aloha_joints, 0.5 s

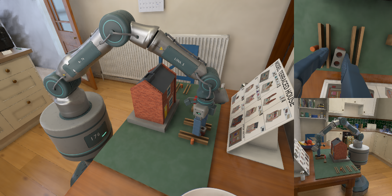R joints -23 50 77 0 53 26, 643 254 796, 0 -1 -100, 6 100 -1, 41. Torso joints 87. Base. Camera 774 -278 1341, -52 63 -57, 81 58 -9
[-0.396, 0.881, 1.336, -0.008, 0.926, 0.456, 0.45, 0.087, 0.000, 0.000, 0.000]

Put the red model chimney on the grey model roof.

[-0.396, 0.884, 1.332, -0.009, 0.929, 0.456, 0.19, 0.087, 0.000, 0.000, 0.000]
